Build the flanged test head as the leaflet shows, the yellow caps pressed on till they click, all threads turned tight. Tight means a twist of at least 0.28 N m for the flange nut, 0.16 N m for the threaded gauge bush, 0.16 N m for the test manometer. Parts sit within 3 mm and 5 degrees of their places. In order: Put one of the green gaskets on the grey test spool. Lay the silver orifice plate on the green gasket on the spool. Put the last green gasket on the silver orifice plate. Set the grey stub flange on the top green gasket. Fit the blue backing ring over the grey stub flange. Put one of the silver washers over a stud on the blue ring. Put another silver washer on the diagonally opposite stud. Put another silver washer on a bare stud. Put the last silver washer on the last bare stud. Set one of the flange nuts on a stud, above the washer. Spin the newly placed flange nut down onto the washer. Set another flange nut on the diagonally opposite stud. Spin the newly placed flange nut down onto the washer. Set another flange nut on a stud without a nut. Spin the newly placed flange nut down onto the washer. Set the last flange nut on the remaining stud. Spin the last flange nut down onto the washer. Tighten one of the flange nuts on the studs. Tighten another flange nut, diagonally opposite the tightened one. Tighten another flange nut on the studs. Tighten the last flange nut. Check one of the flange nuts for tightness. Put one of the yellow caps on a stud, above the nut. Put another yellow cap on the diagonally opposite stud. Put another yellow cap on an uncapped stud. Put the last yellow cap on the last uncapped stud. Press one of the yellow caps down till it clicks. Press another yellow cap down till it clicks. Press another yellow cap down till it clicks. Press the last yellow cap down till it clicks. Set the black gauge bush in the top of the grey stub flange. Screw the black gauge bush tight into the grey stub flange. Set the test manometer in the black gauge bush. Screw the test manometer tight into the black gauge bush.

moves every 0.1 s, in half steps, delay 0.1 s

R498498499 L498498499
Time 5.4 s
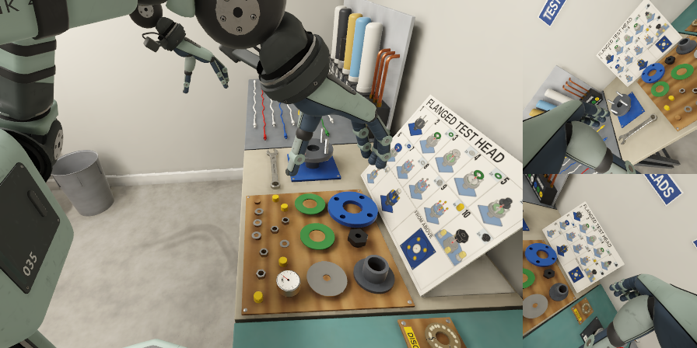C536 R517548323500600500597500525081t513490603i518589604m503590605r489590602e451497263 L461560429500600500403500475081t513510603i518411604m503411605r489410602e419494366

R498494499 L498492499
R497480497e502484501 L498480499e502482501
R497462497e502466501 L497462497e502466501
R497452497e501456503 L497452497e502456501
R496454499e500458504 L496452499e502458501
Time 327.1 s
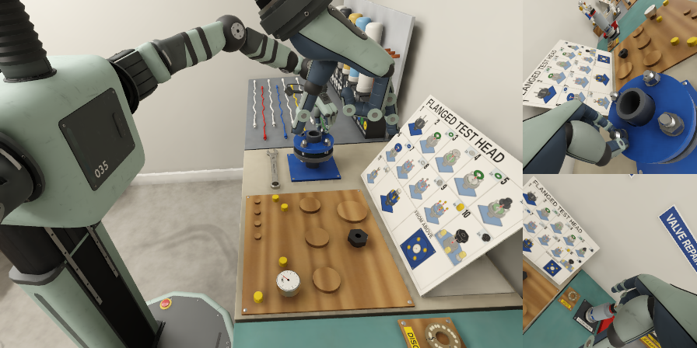C536 R519536321499600500599501488061t513489603i513589604m505537562r491534556e443487282 L543615465501600500453500588005t518473604i513448605m506462552r492463547e475541463

L495498496502542501500
L495498496500526500500t492468483
hold
L493498497500504500500
hold
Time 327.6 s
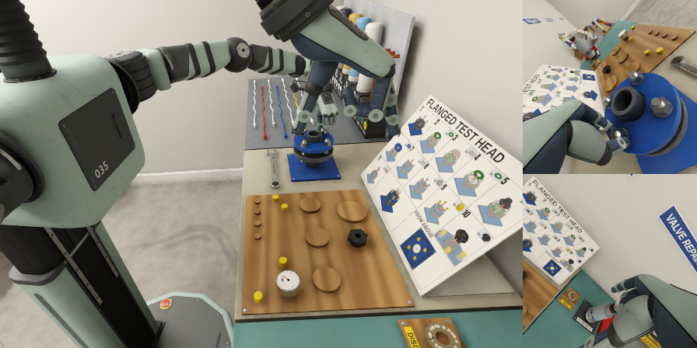C536 R519536321499600500599501488061t513489603i513589604m505537562r491534556e443487282 L543615465501600500474500597005t520473604i513448605m506462552r492463547e477550461

hold
L495498496502486501500t494474488i505527486
L494498498499472502500t496491497i502510497
L494498498499478502500t501500500i500499500
Lt501501500
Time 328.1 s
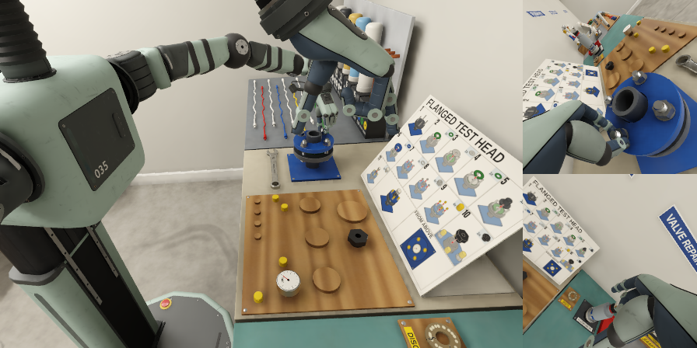C536 R519536321499600500599501488061t513489603i513589604m505537562r491534556e443487282 L543615465500600500463500593006t518473604i513447605m506462552r492463547e475546462

hold
Lt500501500i500500499
Lt500502500i500497500
Lt498508500i500493500m500501502r500501502
Lt495512500i500488500m500501505r500502505
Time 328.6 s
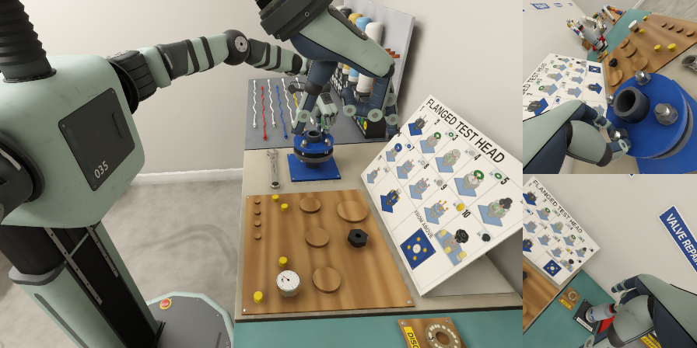C536 R519536321499600500599501488061t513489603i513589604m505537562r491534556e443487282 L543615465500600500462500593011t519477604i513444605m506462553r492464547e476545462

Lt494510500i500488500m500500506r500502505
L495498496t495504500i500490500m500500505r500502506
Lm500500505r500501504
hold
L497496497m500501503
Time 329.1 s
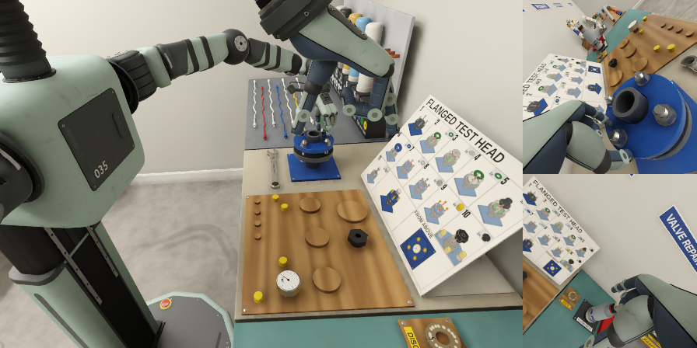C536 R519536321499600500599501488061t513489603i513589604m505537562r491534556e443487282 L543615465499600500462500593026t513485604i513431605m506463561r492466555e475545462

Li500505500r500500501
Lt500488498i501512499m500501500r500500499
Lt502475493i503525495m500500497r500500498
L497488497t500501500i500500501m499500500r500500501
L497468497i499494502r500500501
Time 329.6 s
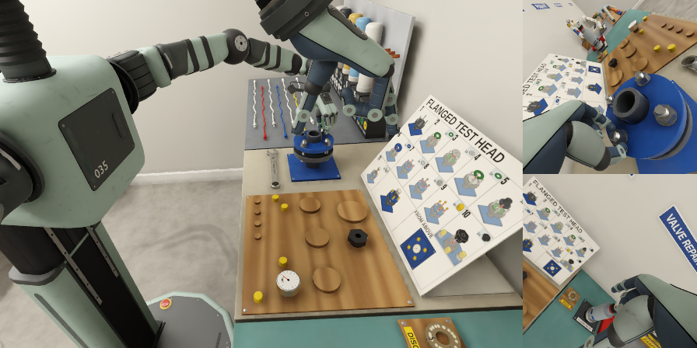C536 R519536321499600500599501488061t513489603i513589604m505537562r491534556e443487282 L543614465499600500462500592008t514475603i514445604m505464560r492466554e475545462

L493454491501496498500t499511502m500500502
L484456481501482498500t499506501i499497500
L474464474500470500500t500502501
L465474469500464500500
L461486467500462500500t500499500
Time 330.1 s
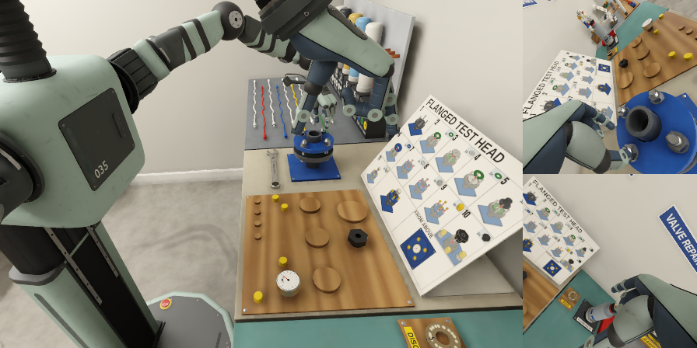C536 R519536321499600500599501488061t513489603i513589604m505537562r491534556e443487282 L539605460501600500446500584022t513485605i513437605m505464562r492466555e473523459

L460494467499462502500i500501500
L460498465499460502500
L461500463500460500500
L463504464500462500500
L465506464500464500500
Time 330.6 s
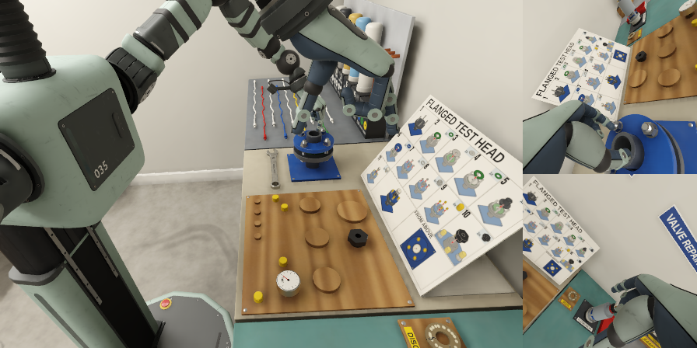C536 R519536321499600500599501488061t513489603i513589604m505537562r491534556e443487282 L530605451500600500419500559021t513484605i513438605m505464562r492466555e468506451

L471508471500470500500
L478510480500478500500
L487510488500486500500
hold
hold
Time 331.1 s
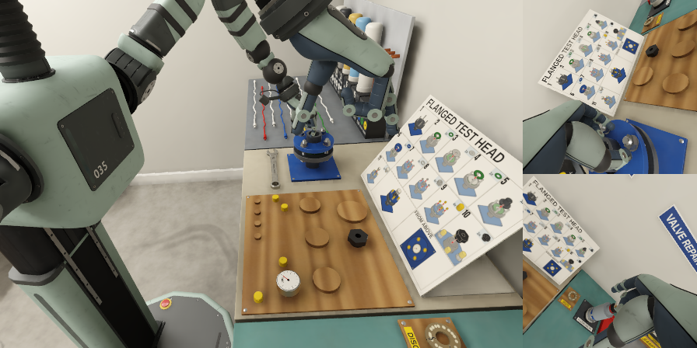C536 R519536321499600500599501488061t513489603i513589604m505537562r491534556e443487282 L525607447501600500410501544021t513484605i513438605m505464562r492466555e467502448

hold
L498516499
L498532499
L498534499500502500500
L499528497
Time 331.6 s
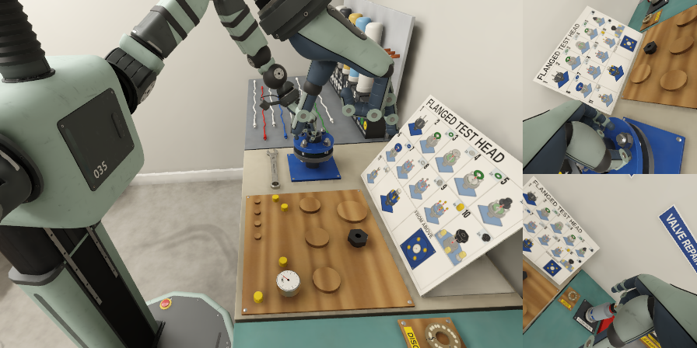C536 R519536321499600500599501488061t513489603i513589604m505537562r491534556e443487282 L525613447500600500410500544021t513484605i513438605m505464562r492466555e470506449

L499514497
L499502497
hold
L496498499t500498500i500502500
Lt500495500i500505500
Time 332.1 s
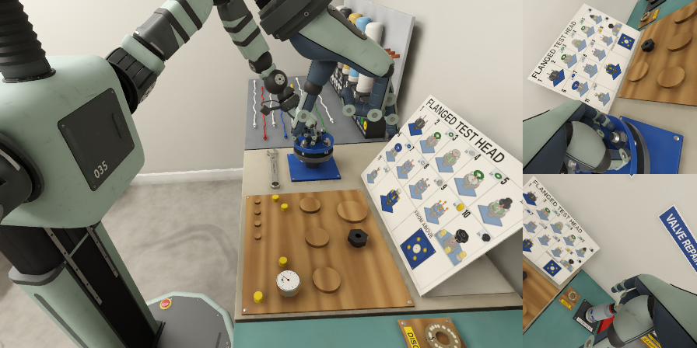C536 R519536321499600500599501488061t513489603i513589604m505537562r491534556e443487282 L526615447500600500411500545021t513484605i513438605m505464562r492466555e471507450

hold
Lt500495500i500505500
Lt500495500i500505500
Lt500495500i500505500
Lt500495500i500505500
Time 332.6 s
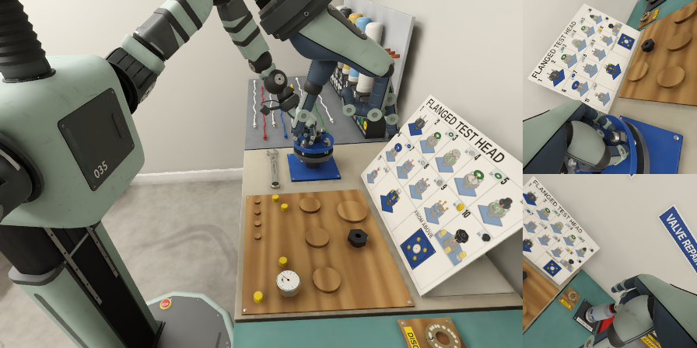C536 R519536321499600500599501488061t513489603i513589604m505537562r491534556e443487282 L525615447500600500411500545010t513477605i513445605m505464562r492466555e471507450

Lt500495500i501506500
Lt500497500i500501500
Lt501487496i502514495m500500499r500500499
Lt503474488i505526487m500500497r500500498
Lt504465481i507535479
L498498499500504500500m500500497r500500497
L496498499500522500500t504465482i507534480m500500497
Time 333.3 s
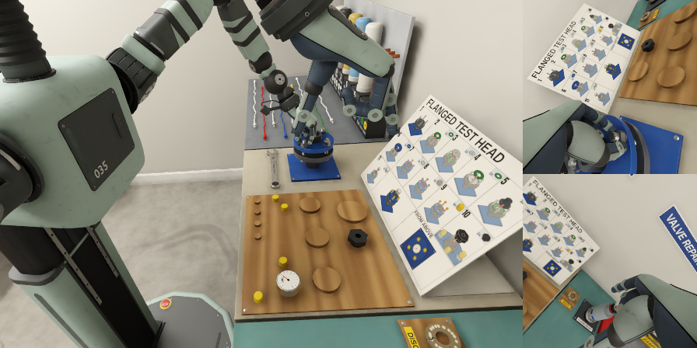C536 R519536321499600500599501488061t513489603i513589604m505537562r491534556e443487282 L526615447500600500411500546005t513473604i513448605m506463559r492466553e471508450

L496498499500544500500r500500498
L498498499500554500500m500500497r500500498
L498498499502556501500
L496498499502556501500m500500497r500500498
L496498499500556500500
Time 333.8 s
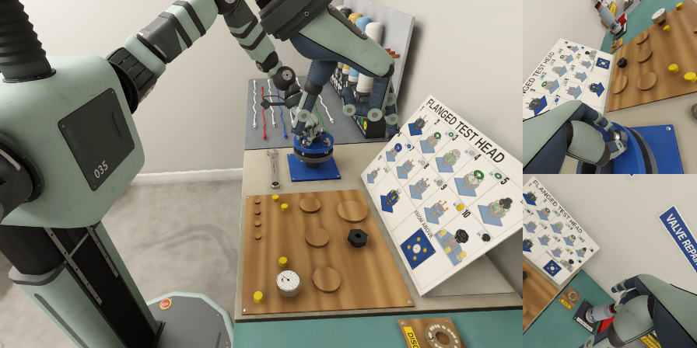C536 R519536321499600500599501488061t513489603i513589604m505537562r491534556e443487282 L526615447500600500441500581005t514473604i513448605m506463556r492466550e474514452

L498498499500556500500m500500498r500499498
L498498499500556500500
L496498499500556500500
L496498499500552500500t499467482m500499499r500499499
L494498498500534500500
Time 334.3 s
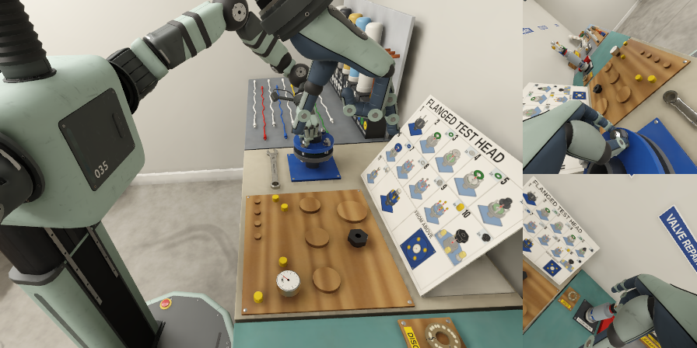C536 R520536321499600500599501488061t513489603i513589604m505537562r491534556e443487282 L526615447500600500487500599004t519472604i513448605m506463554r492465548e478524453

hold
hold
L493498497500520500500t495468482r500499499
L493498497500538500500
L494498500502530501500
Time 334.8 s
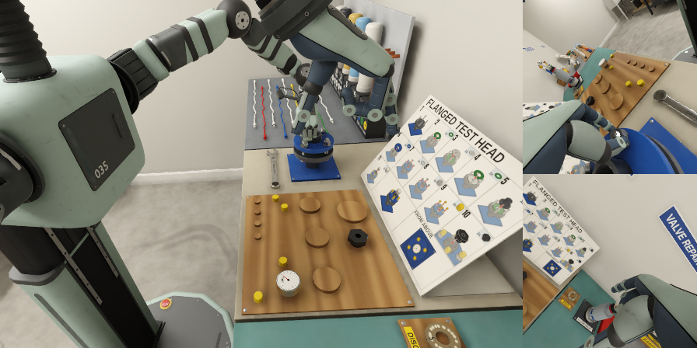C536 R519536321499600500599501488061t513489603i513589604m505537562r491534556e443487282 L526615447501600500507500600004t519472604i513448605m506462553r492464547e479528454

hold
Lt494468483i507536479
hold
L492498499499500502500
L494498500499498502500t498476489i506529485
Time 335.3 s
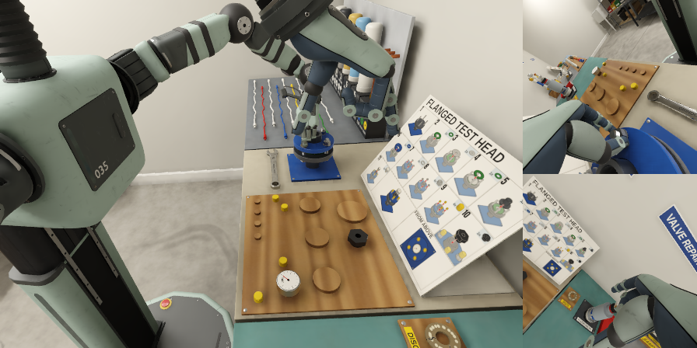C536 R519536321499600500599501488061t513489603i513589604m505537562r491534556e443487282 L526615447501600500512500599004t519472604i513447606m506462553r492464547e480530454

L494498498502484501500t498491497i502511497
L494498498502472501500t501500500i500499500
L494498498500478500500t500501500
L496498499500484500500i500499500
L499498497500460500500t500500499
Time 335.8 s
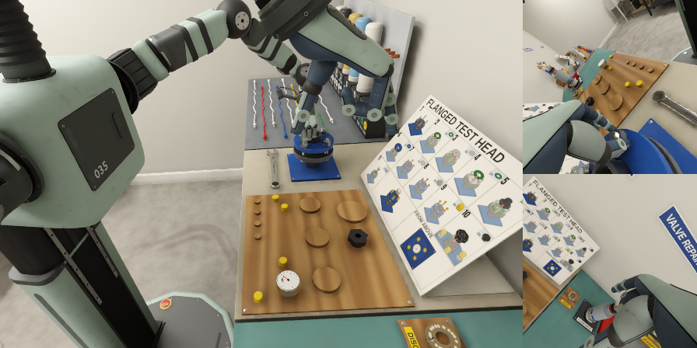C536 R519536321499600500599501488061t513489603i513589604m505537562r491534556e443487282 L526615447500600500497500600008t519474604i512445606m506462553r492464547e479526453

L497498497500428500500t500502500i500498500
L497498497500410500500t499507500i500494499m500501502r500501502
L496498499502408501500t496511500i500489499m500502504r500502505
L496498499502408501500t495512500i500490499m500502506r500502506
L498498499500408500500t496506500i500496500m500501506r500502505e478454489
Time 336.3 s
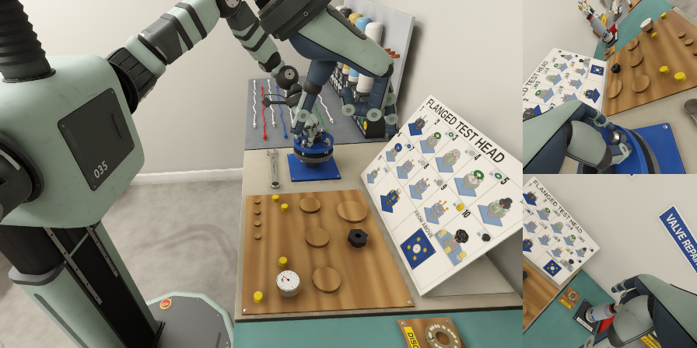C536 R519536321499600500599501488061t513489603i513589604m505537562r491534556e443487282 L525615447500600500428500570021t516484604i513436605m506464557r492466551e473511450

L499498497500410500500t497501500i500501500m500499505r500501504
L499496497501416498500r500500503
L498496499501446498500m499499502
hold
hold
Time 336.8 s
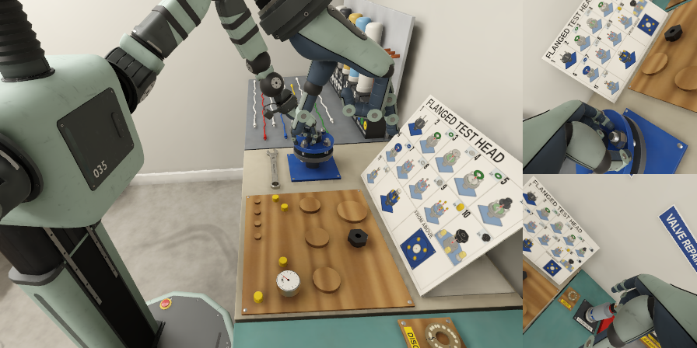C536 R519536320499600500599501488061t513489603i513589604m505537562r491534556e443487282 L525615446500600500402500519022t513485604i513437605m505463562r492466555e471504446

L498500499
hold
L499498497500506500500
L499498497500510500500
L498498499502512501500
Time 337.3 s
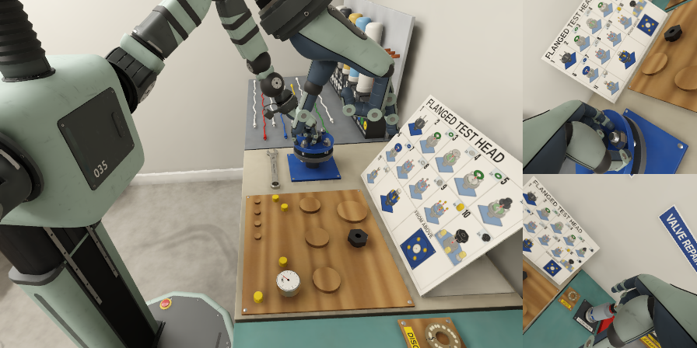C536 R519536321499600500599501488061t513489603i513589604m505537562r491534556e443487282 L526615446500600500403500523022t513485604i513437605m505463562r492466555e471505447

L497498501500510500500
L497498501500506500500
hold
L499498497
Lt500499500i500501500
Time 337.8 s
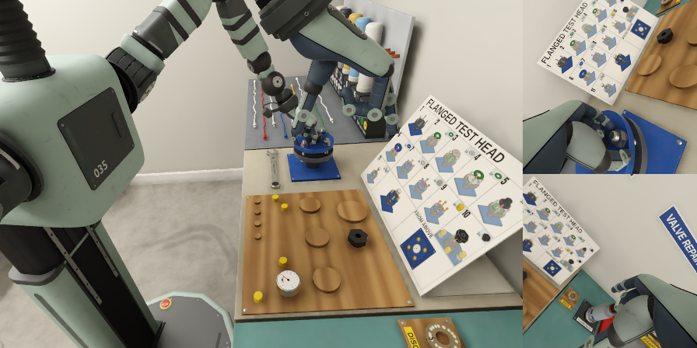C536 R519536321499600500599501488061t513489603i513589604m505537562r491534556e443487282 L526615447500600500404500528022t513485604i513437605m505463562r492466555e471505447

Lt500495500i500504500
hold
Li500504500
Lt500496500i500504500
Lt500496500
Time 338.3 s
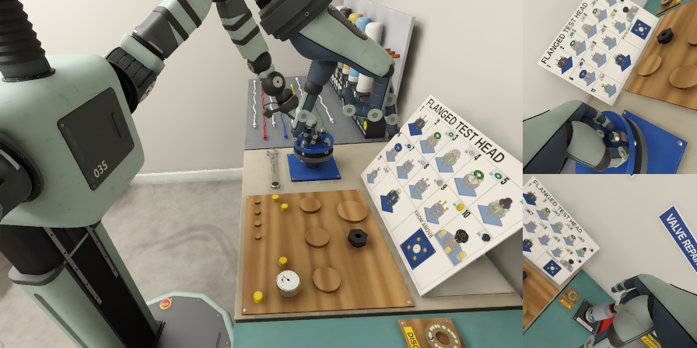C536 R519536321499600500599501488061t513489603i513589604m505537562r491534556e443487282 L526615447500600500404500528015t513480604i513441605m505463562r492466555e471505447

Li500504500
Lt500496500i500504500
Lt500496500i500504500
Li500504500
Lt500501500i500504500
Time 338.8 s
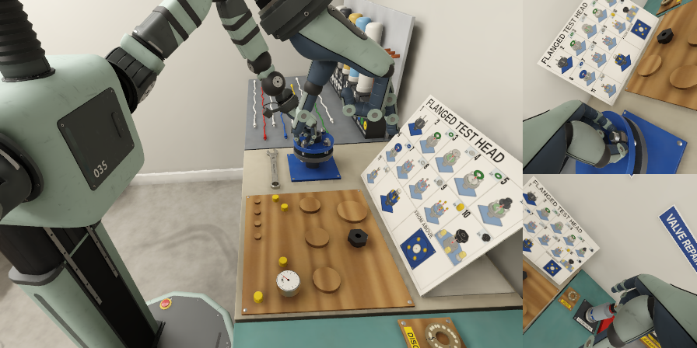C536 R519536321499600500599501488061t513489603i513589604m505537562r491534556e443487282 L526615447500600500404500528009t513476605i513445605m505463562r492466555e471505447

Li500504500
Lt500493498i500506498
Lt502478492i503519492m500500498r500500498
Lt504466485i506529484m500500497
Lt505465482i507532482r500500497
L496498499501504498500t504466482m500500497
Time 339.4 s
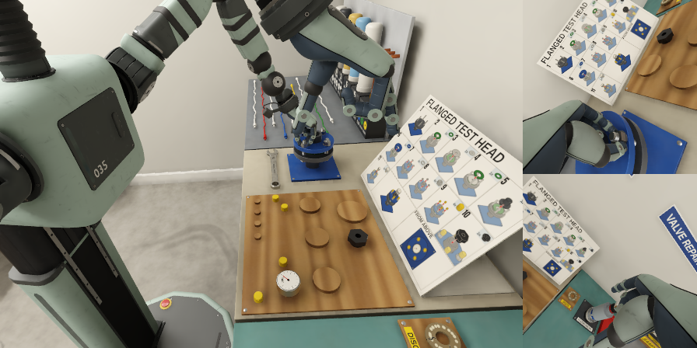C536 R519536321499600500599501488061t513489603i513589604m505537562r491534556e443487282 L526615447500600500404500528005t513473604i513448605m505463559r492466553e471505447

L498498499501520498500t504466482i507532482r500500498
L498498499500538500500m500500497r500500498
L498498499500546500500i507532481r500500498
L499498497500546500500
L497498497500548500500t500467483m500500498r500500498
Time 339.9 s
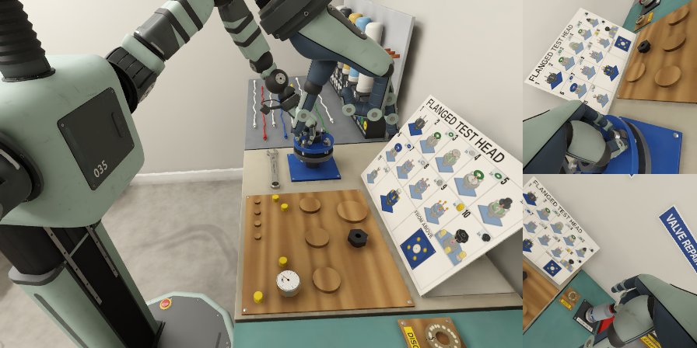C536 R519536321499600500599501488061t513489603i513589604m505537562r491534556e443487282 L526615447500600500417500556004t518473604i513448605m505463556r492466550e472509450

L497498497500546500500
L495498496500528500500
Lt495468483m500500498r500499498
hold
Lt493469483m500499498
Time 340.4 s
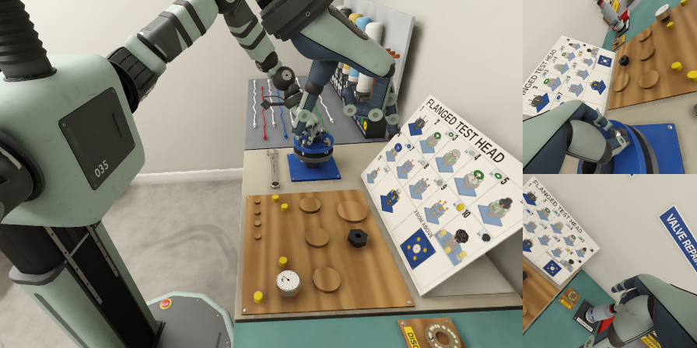C536 R520536321499600500599501488061t513489603i513589604m505537562r491534556e443487281 L526615447501600500431500572003t521472604i513448605m505463554r492465548e473512451

hold
L493498495499506502500t493469483i507533481r500499499
L496498494499522502500
L496498494500534500500t492469483
L493498495500524500500
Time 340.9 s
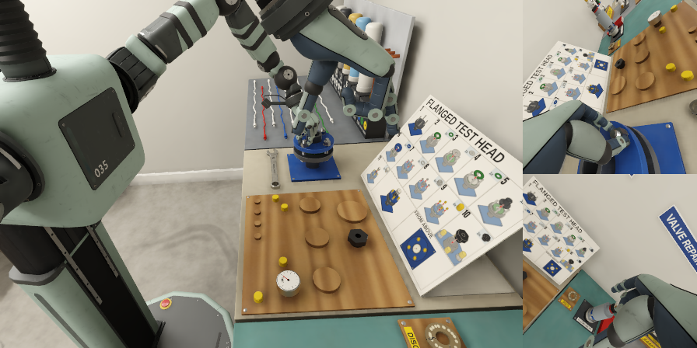C536 R519536321499600500599501488061t513489603i513589604m505537562r491534556e443487281 L526615447500600500441500581004t521472604i513448605m505462552r492464547e474514452

hold
Lt491469483i507534480
hold
hold
L495498496499520502500t490469483i507534479
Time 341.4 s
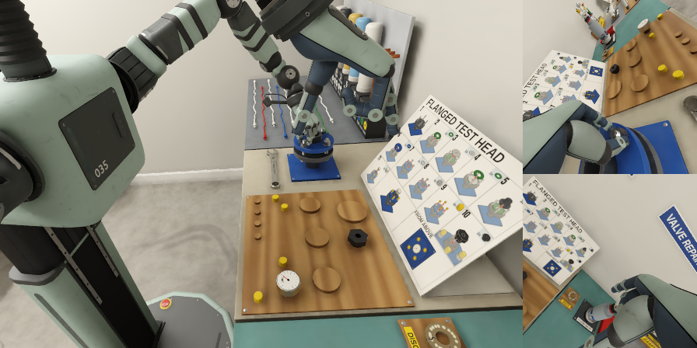C536 R519536321499600500599501488061t513489603i513589604m505537562r491534556e443487281 L526615447501600500444500583004t520472604i513447605m505462552r492464547e474515452

L495498496499536502500
L495498496500528500500
hold
Lt488469483
hold
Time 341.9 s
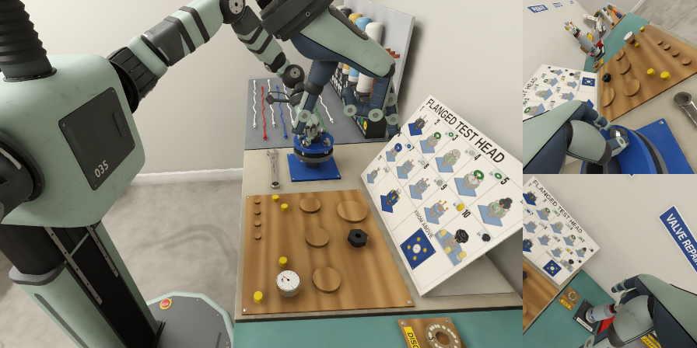C536 R519536321499600500599501488061t513489603i513589604m505537562r491534556e443487281 L526615447501600500458500591004t520472604i513447605m505462552r492464547e476518453

L493498495499506502500
L495498496499524502500
L494498498500540500500
L496498499502530501500
L496498499502512501500t490469483i506536478
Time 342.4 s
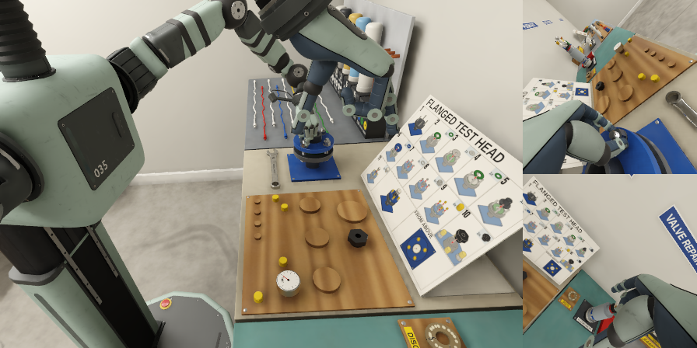C536 R519536321499600500599501488061t513489603i513589604m505537562r491534556e443487282 L526615447500600500476500597005t517472604i513447605m505462552r492464547e477521453

hold
hold
L496498499500524500500
L496498499500544500500
L496498499500554500500
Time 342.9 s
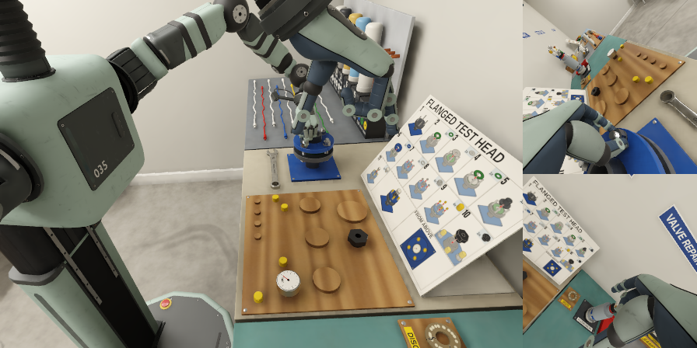C536 R519536321499600500599501488061t513489603i513589604m505537562r491534556e443487282 L525615447499600500492500600004t516472604i514448605m505462552r492464547e478525453

L504498500501550498500t502468482i506532481
L513498499501532498500
hold
Lt505475486i503517489
hold
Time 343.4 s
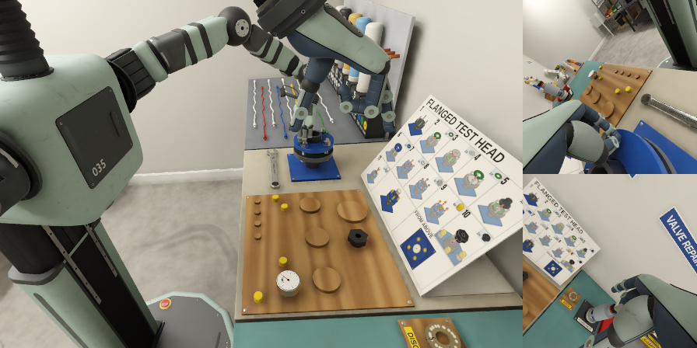C536 R519536322499600500599501489061t513489603i513589604m505537562r491534556e444487282 L524615449498600500515500599000t511463600i516463599m505462552r492464547e480531454

Lt501511504i497484506m500501507r500502506
Lt502514504i497480506
Lt503516503i497476505
Lt503514502i496468506m500500505r500500505
Lt503514501i496463506
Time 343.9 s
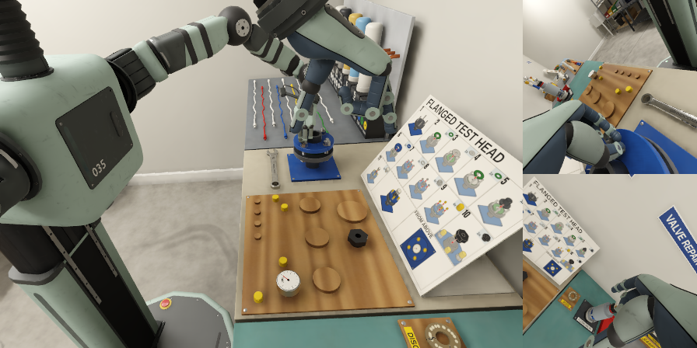C536 R519536321500600500599500488061t513489603i513589604m505537562r491534556e443487282 L524615449498600501516499599000t512475604i516463599m505463560r492466553e480531454

Lt502515501i495458505
Lt501513500i494454504r500500501
L511498478t501510500i494451502
Lt500505500i493450502
Lt500497500i493449501
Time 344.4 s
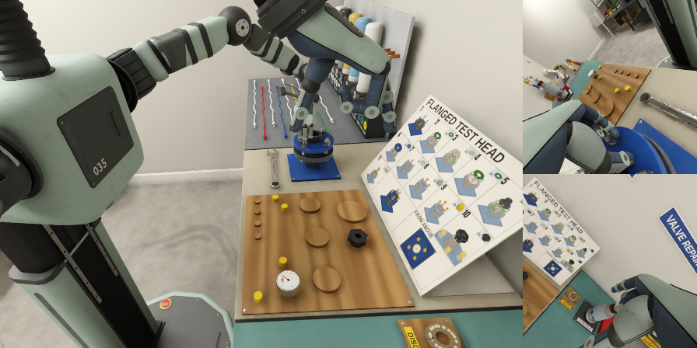C536 R519536322500600500599500489061t513489603i513589604m505537562r491534556e443487281 L524615450498600501515499599018t513491604i516458599m505463562r492466556e479531455

Lt499495500i492448500
Lt499495500i492447499
hold
Lt500498500
hold
hold
Li493447499
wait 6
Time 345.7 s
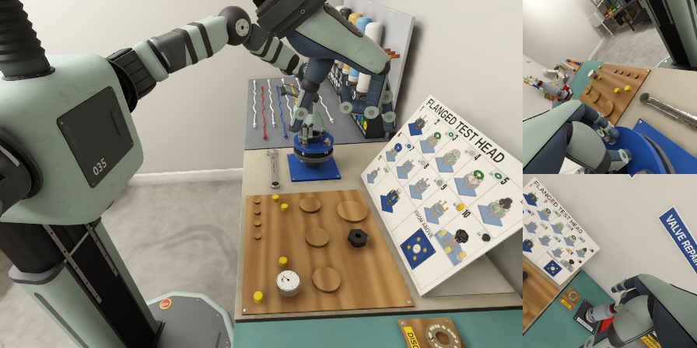C536 R519535321500600500599500488061t513489603i513589604m505537562r491534556e443487281 L524615450498600501515499599012t513485604i515457600m505463562r492466556e479531454

hold
hold
hold
Li494448499
hold
hold
hold
hold
hold
hold
Li493448499
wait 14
Li492448499
hold
hold
hold
hold
Li493448499
hold
hold
hold
L512482470
L512464470t500497500i493451500
L514456469498492495500t500499500i493450498
L510462474500480496500
L496484494500470500500i501510501
L494494504498464499500i504526504
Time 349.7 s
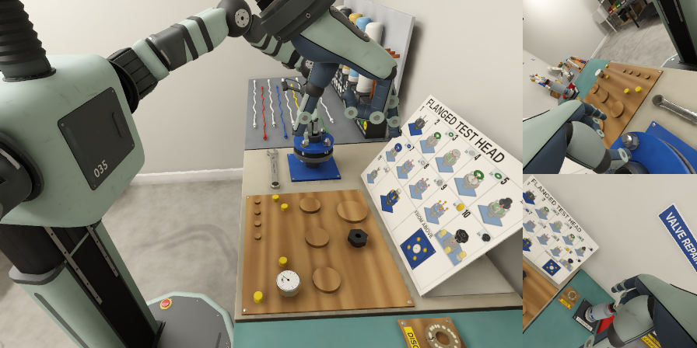C536 R520536318499600501599501488061t513489603i513589604m505537562r491534556e443487281 L527608445500600501507499600036t513484604i509407600m505463562r492466556e478523452

L494498509498462499500i504527504
L497498503500464500500i502515501
L497498497500466500500
L499496493500464500500
L498496495500464500500
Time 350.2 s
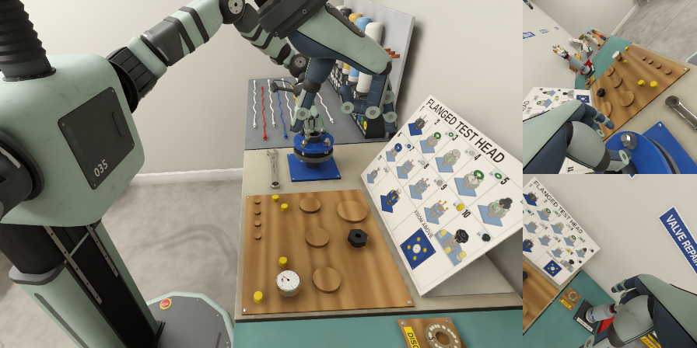C536 R519536321499600500599501488061t513489603i513589604m505537562r491534556e443487282 L526608447500600500474500596021t513484604i512436605m505463562r492466556e475516452

L496498499501464498500
L496498500501464498500
L497498501500466500500
L498498499500466500500
L497498497502464501500
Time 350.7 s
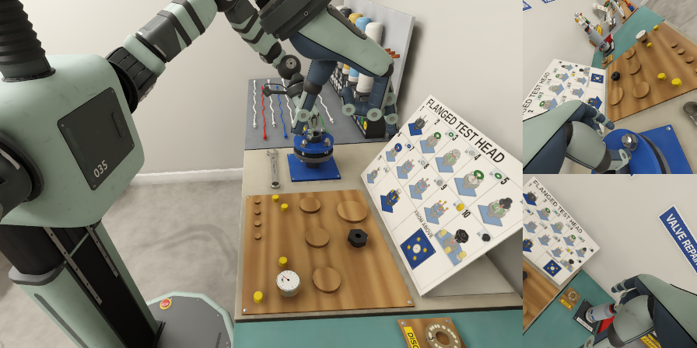C536 R519536321499600500599501488061t513489603i513589604m505537562r491534556e443487282 L526608447500600500444500583021t513484604i512437605m505463562r492466556e472509450

L497496497502466501500
L497496497500470500500
L498498499500478500500
L497500501500484500500
L498498499
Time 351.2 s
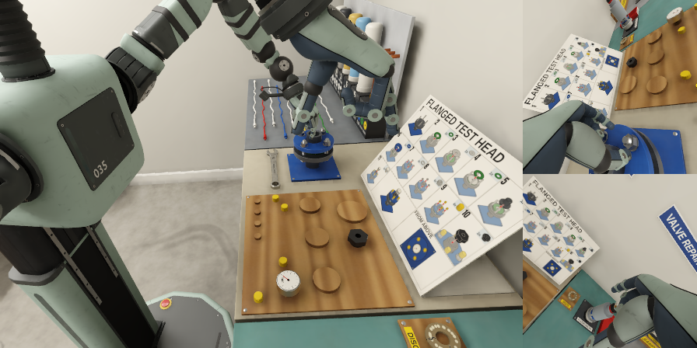C536 R519536321499600500599501488061t513489603i513589604m505537562r491534556e443487282 L526607447500600500424500565021t513484604i512437605m505463562r492466556e470505448

hold
hold
hold
L497500497500492500500
L497502497500484500500e495498502
L497502497500476500500
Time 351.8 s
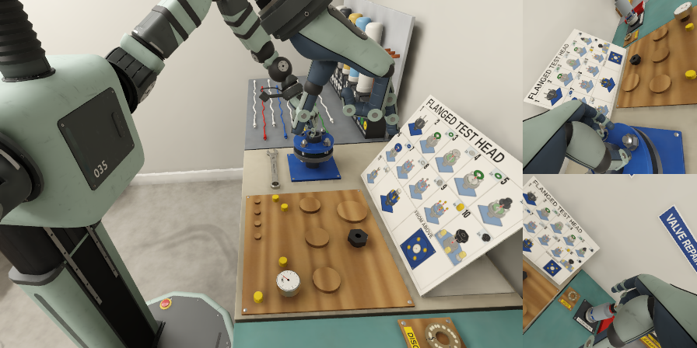C536 R519536321499600500599501488061t513489603i513589604m505537562r491534556e443487282 L525608447500600500420500560021t513484604i512437605m505463562r492466556e470504448

L498504499500470500500
L499504497501466498500
L497506497501464498500
L497506497500462500500
L496508499500462500500
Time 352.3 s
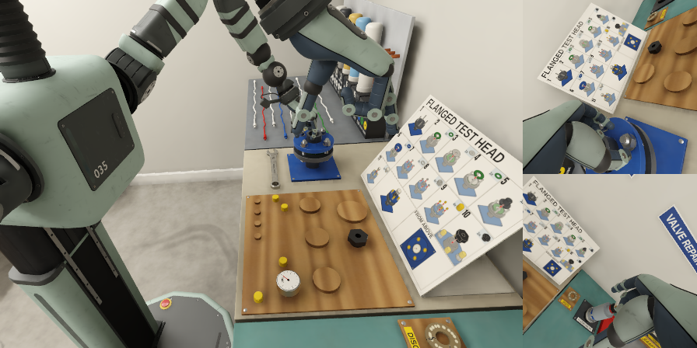C536 R519536321499600500599501488061t513489603i513589604m505537562r491534556e443487282 L525609447500600500406500534021t513484604i512437605m505463562r492466556e469502445

L499506497500464500500
L499506497500464500500
L498506499500470500500
L496506499502478501500
L496512499502488501500
